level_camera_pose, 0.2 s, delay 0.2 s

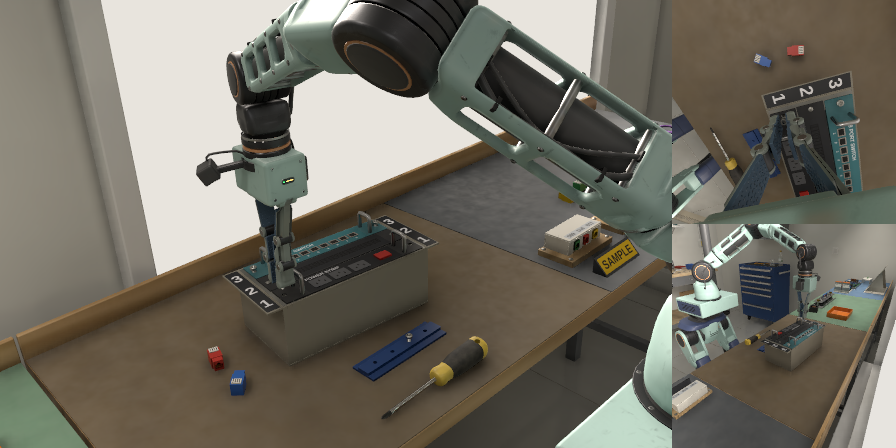R -111 491 866, 0 100 0, -57 0 82, 9. Base. Camera 639, -3 44 90, 100 6 0
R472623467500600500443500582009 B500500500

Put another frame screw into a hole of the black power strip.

R472625467500600499443500582000
